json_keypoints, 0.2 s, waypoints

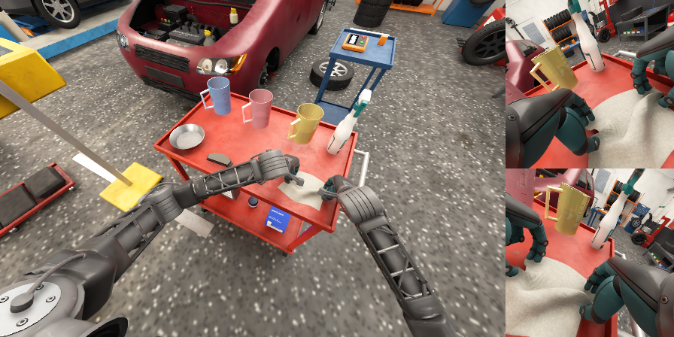R 582 -94 865, 3 14 -99, 100 -4 2, 27, tips 16 26 123, 24 68 125, 6 68 124, -10 40 62. L 587 48 865, 1 -16 -99, -100 4 -2, 29, tips 15 -26 123, 24 -71 125, 6 -69 124, -10 -41 63. Camera 223 31 1445, 48 24 -84, 45 -89 0
{"right": {"points": [579.0, -111.5, 983.4, 558.9, -93.3, 864.2, 605.9, -95.4, 865.2], "thumb": [16.1, 26.1, 123.2], "index": [23.8, 68.4, 124.9], "middle": [6.2, 68.0, 123.7], "ring": [-10.0, 40.3, 62.4]}, "left": {"points": [585.4, 67.4, 983.4, 561.8, 49.1, 864.5, 611.3, 47.1, 865.4], "thumb": [15.5, -25.7, 123.5], "index": [23.8, -70.8, 124.8], "middle": [6.4, -69.5, 124.1], "ring": [-9.7, -40.7, 62.7]}}

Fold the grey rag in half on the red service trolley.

{"right": {"points": [575.7, -111.2, 977.9, 552.5, -93.0, 858.8, 603.7, -95.3, 859.5], "thumb": [15.2, 22.6, 124.1], "index": [23.7, 68.3, 125.6], "middle": [6.1, 68.8, 124.3], "ring": [-10.0, 40.6, 63.7]}, "left": {"points": [583.1, 67.9, 979.1, 557.1, 50.1, 860.4, 609.6, 47.9, 860.9], "thumb": [14.6, -22.6, 124.2], "index": [23.8, -70.7, 124.8], "middle": [6.4, -69.7, 124.7], "ring": [-9.7, -40.7, 64.1]}}
